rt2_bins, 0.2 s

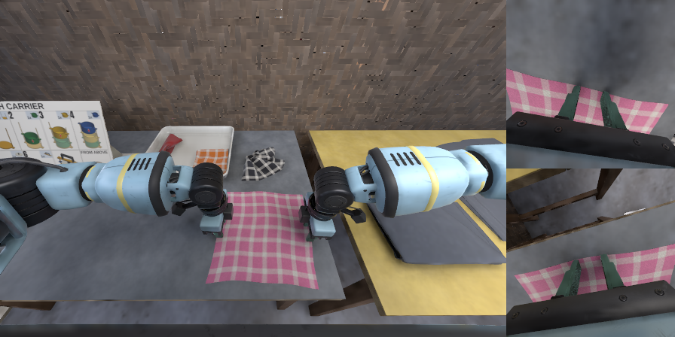R 416 -167 814, 0 0 -100, -100 5 0, 36. L 428 99 814, 0 0 -100, 100 -5 0, 36. Base. Head 0 46. Camera 197 0 1306, 70 0 -72, 0 -100 0

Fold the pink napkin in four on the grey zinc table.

0 128 128 127 128 128 128 172 128 128 127 128 128 128 172 128 128 128 128 128
